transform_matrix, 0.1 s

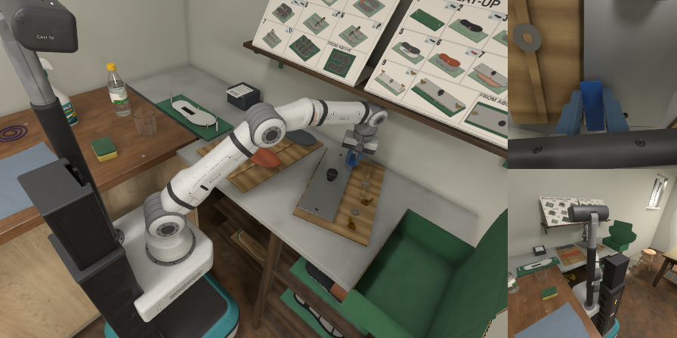R 689 -284 50, 13 4 -99, -39 92 -2, 23. Base. Camera -182 -516 711, 57 46 -68, 68 -73 8
matrix: -0.911 -0.391 0.133 0.689 -0.390 0.920 0.038 -0.284 -0.137 -0.017 -0.990 0.050; gripper: 0.023
base: 0.000 0.000 0.000

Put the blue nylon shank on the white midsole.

matrix: -0.872 -0.476 0.117 0.669 -0.474 0.879 0.050 -0.229 -0.126 -0.012 -0.992 0.050; gripper: 0.012
